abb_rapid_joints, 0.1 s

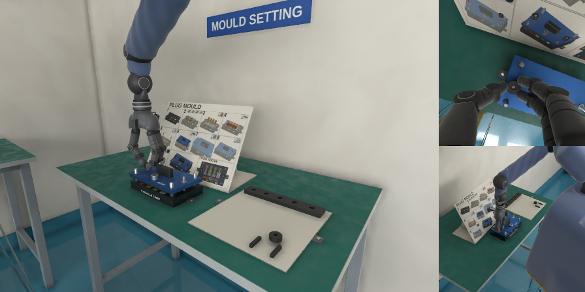R joints 98 21 -113 118 -70 -3 -120, 602 -16 863, 0 -1 -100, 57 -82 1, 17, tips 0 -20 176, 15 20 178, -15 20 178. Torso joints 714. Base. Camera 378 -854 1136, 51 82 -26, 85 -53 -1
MoveAbsJ [97.7,21.4,-112.7,118.1,-69.9,-3.3,-120.2], vmax, fine, tool0;
g_MoveTo 17.4;
Set_thumb [0.0,-19.9,176.3];
Set_index [15.2,19.9,178.1];
Set_middle [-15.2,20.0,178.0];
Set_torso [714.4];
Set_base [0.0,0.0,0.0];

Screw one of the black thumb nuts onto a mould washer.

MoveAbsJ [96.7,21.7,-111.3,117.6,-71.2,-3.2,-96.1], vmax, fine, tool0;
g_MoveTo 2.6;
Set_thumb [0.0,-12.5,173.5];
Set_index [15.2,14.2,175.7];
Set_middle [-15.2,13.9,176.1];
